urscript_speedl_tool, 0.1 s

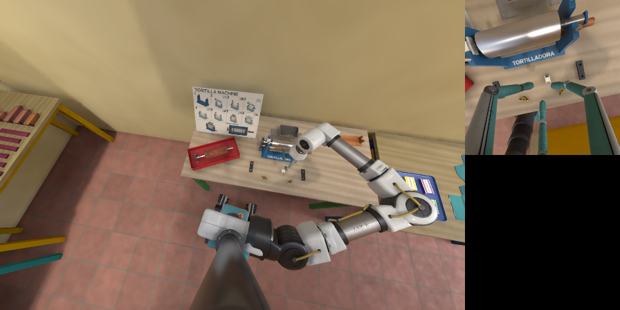R 317 865 287, 0 100 0, 59 0 -81, 44, tips 0 -29 199, 24 14 200, -24 15 199. Base. Camera 1018, -1 93 36, 100 1 0

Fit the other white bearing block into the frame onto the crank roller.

speedl(in_tool([-0.001, 0.017, 0.194, 0.03, -0.01, 0.65]), a=5)
rq_move(190)
set_thumb([0.000, 0.000, 0.000])
set_index([0.000, 0.000, 0.000])
set_middle([0.000, 0.000, 0.000])
set_base([0.000, 0.000, 0.00])
